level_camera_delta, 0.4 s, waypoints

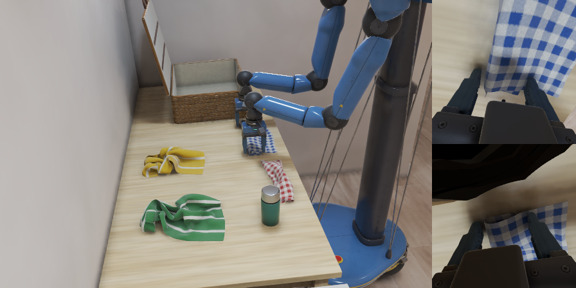R 88 907 1685, 0 100 0, 100 0 9, 70. L 108 906 1445, 0 100 0, 100 0 9, 68. Base. Camera 926, -3 52 86, 100 6 0

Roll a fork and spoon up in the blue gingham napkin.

R500504500500500500497 L501505500500500500500 B500500500
